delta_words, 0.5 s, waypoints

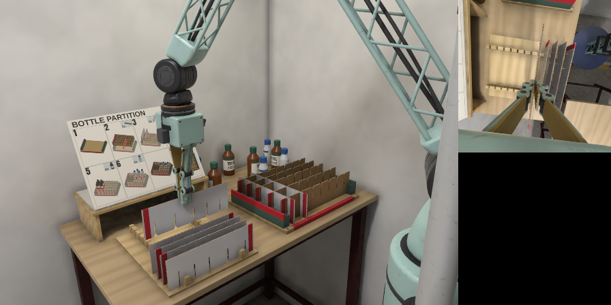R -141 429 929, -1 100 1, 62 1 -79, 1. Camera 620, -1 31 95, 100 4 0

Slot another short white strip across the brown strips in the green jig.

R right 64 up 31 away 56 ccw 17 tipright 1 close 1
